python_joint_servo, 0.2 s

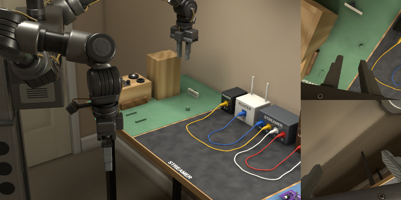R joints 19 129 -28 112 -70 32 101, 259 -627 1072, 0 0 -100, 0 100 0, 110. L joints 119 9 -123 72 -73 35 11, 616 162 1028, 0 1 -100, 67 -74 -1, 30. Torso joints 685. Camera 227 -1757 1782, 12 89 -44, 99 -13 0
right.servo_j([0.324, 2.255, -0.492, 1.950, -1.228, 0.560, 1.771])
right.gripper.move(0.110)
left.servo_j([2.075, 0.162, -2.148, 1.253, -1.275, 0.619, 0.200])
left.gripper.move(0.030)
torso.move(0.685)

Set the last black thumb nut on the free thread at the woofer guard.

right.servo_j([0.324, 2.256, -0.492, 1.950, -1.229, 0.561, 1.770])
left.servo_j([2.026, 0.134, -2.198, 1.104, -1.285, 0.642, 0.518])
